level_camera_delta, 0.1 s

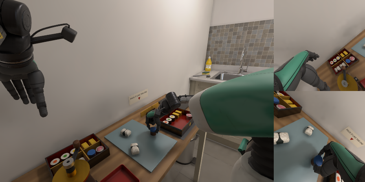R 68 446 597, 1 100 -1, -74 1 67, 20, tips 15 22 124, 15 70 126, 7 44 74, -10 40 66, -21 39 59. L -267 140 312, -1 100 1, 66 1 -75, 96, tips 15 12 123, 21 -106 124, 4 -106 125, -13 -107 122, -28 -104 102. Camera 488, -2 34 94, 100 5 0

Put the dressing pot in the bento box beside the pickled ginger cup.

R501484502500500500485t501504499i501494499m500500497r500500497l501500497 L500500500
